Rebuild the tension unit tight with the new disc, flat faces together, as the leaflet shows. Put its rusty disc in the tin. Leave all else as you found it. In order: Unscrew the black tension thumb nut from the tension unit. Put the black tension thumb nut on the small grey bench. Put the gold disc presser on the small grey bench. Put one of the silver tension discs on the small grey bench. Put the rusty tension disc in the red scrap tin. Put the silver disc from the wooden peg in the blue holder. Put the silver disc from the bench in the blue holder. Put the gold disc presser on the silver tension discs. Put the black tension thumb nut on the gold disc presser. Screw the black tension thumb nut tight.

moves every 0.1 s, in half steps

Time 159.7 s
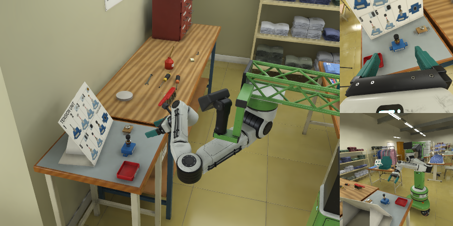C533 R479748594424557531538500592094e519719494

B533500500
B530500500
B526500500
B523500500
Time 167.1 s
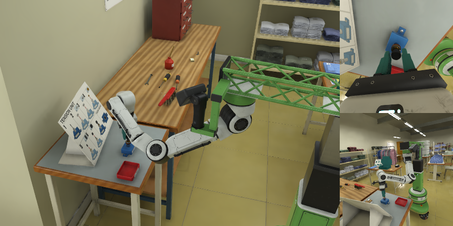C533 R449770607500600500595500532031e490739541

hold
hold
R499500503500550500500e484450474
R499500503500600500500e474412459
R500498496500620500500e478410462
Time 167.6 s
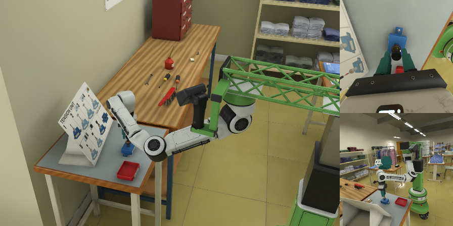C533 R448770608500600500600500509031e487730537

R501500497502622499500e487442477
R500500500500622500500
R500498500500620500500
R501498502500620500500e497480497
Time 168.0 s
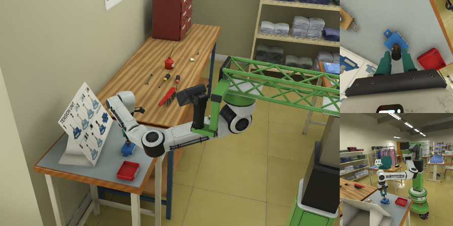C533 R448770607499600500569500428031e485722534

R502500499499622498500
R500498500499622498500
R500500500500622500500e497482497
R500500500500622500500
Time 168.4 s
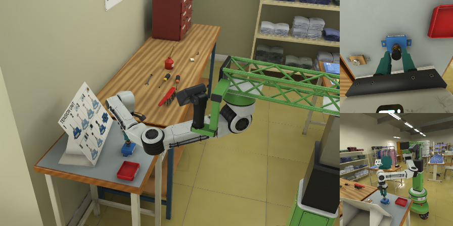C533 R448770607500600500477500403031e485718533

R502498499500622500500
R500498500500622500500e499490498
R500500500500622500500
R500500500500620500500e497484499
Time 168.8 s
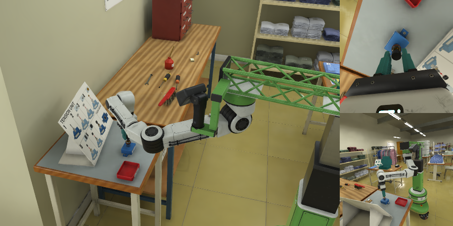C533 R448770607500600500409500458031e484716533

R500500500500620500500
R500496500500622500500
R502500499500622500500e499490498
R502500499500622500500
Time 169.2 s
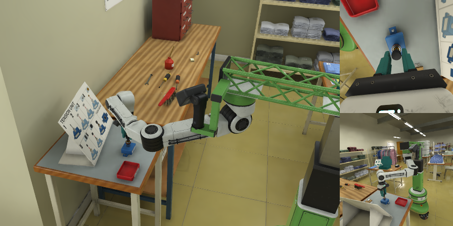C533 R449770607500600500410500544031e484713533

R500498500500622500500
R500498500500622500500e499488498
R500498500500622500500
R500500500500620500500
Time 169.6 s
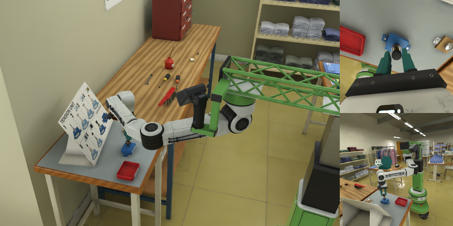C533 R449770607500600500478500598031e484711533

R501500502500612500482e499490498
R500500500500572500500
R500498500500528500500
hold
